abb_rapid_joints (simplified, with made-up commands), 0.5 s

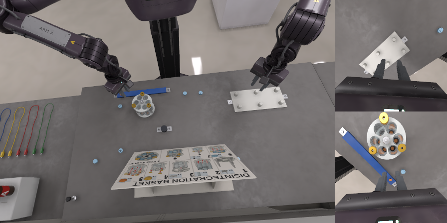R joints 93 66 -118 131 -70 -15 -78, 316 -242 115, 0 0 -100, 77 -63 0, 22. L joints 112 67 -128 111 -71 1 -99, 420 336 157, 0 0 -100, -77 -64 0, 30. Torso joints 818. Base. Camera 746 -42 790, -40 -2 -92, 14 99 -9
T_ROB_R: MoveAbsJ [93.2,65.8,-117.7,131.1,-69.6,-15.1,-78.4], v10, fine, tool0;
T_ROB_R: g_MoveTo 22.0;
T_ROB_L: MoveAbsJ [111.6,67.1,-127.6,110.7,-70.5,1.5,-99.4], v10, fine, tool0;
T_ROB_L: g_MoveTo 29.9;
Set_torso [817.8];
Set_base [0.0,0.0,0.0];

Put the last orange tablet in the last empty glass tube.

T_ROB_R: MoveAbsJ [85.6,82.0,-124.3,131.6,-59.2,-25.0,-97.8], v200, fine, tool0;
T_ROB_L: MoveAbsJ [111.4,66.7,-127.6,110.3,-70.4,1.6,-99.5], v10, fine, tool0;
Set_base [0.1,0.0,0.0];
